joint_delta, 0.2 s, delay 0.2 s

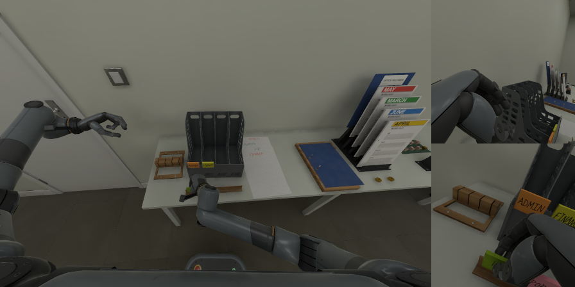R joints 15 15 -68 92 -18 -52 86, 446 121 59, 5 35 -94, 99 9 8, 10, tips 17 33 123, 25 58 124, 6 59 125, -13 40 67. L joints 32 66 -16 53 142 -87 -40, 569 406 331, -16 -80 -57, -81 44 -39, 22, tips 16 -27 123, 25 -66 124, 6 -66 125, -13 -40 66. Torso joints 749. Base. Head 1 48. Camera 129 1 743, 67 1 -74, 1 -100 0

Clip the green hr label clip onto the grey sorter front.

R500500500496500505500490t500507500i500497500m500495499r500500499 L500500500500500500500501t500500500i500500500m500500500r500500500 B500500500
